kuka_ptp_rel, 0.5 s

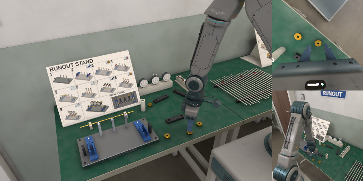R joints -18 35 5 135 -17 10 -7, 380 137 54, 1 1 -100, -71 70 0, 41. Torso joints 555. Base. Camera -145 560 668, 79 -28 -55, -37 -93 -6

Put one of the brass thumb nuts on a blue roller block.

PTP_REL {A1 -0.18, A2 1.24, A3 -0.42, A4 -0.20, A5 -0.33, A6 -1.07, A7 -0.20}
